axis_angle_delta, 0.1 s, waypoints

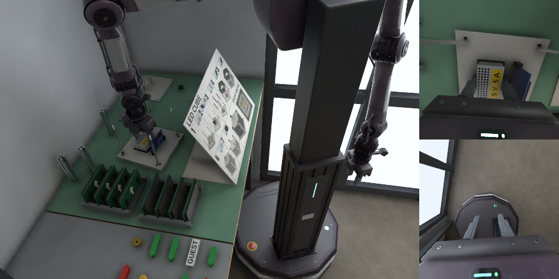R -40 -258 592, 0 0 -100, -100 0 0, 40. L 160 544 855, 0 0 -100, -58 -82 0, 50. Base. Camera -739 412 1724, 69 -9 -72, -21 -97 -8

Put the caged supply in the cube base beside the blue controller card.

right position: 0.0 0.0 -0.1
left position: 0.0 0.0 -0.2; rotation: -0.92 0.38 0.12 0.3; gripper: 4.0
base: 0.0 0.0 0.0
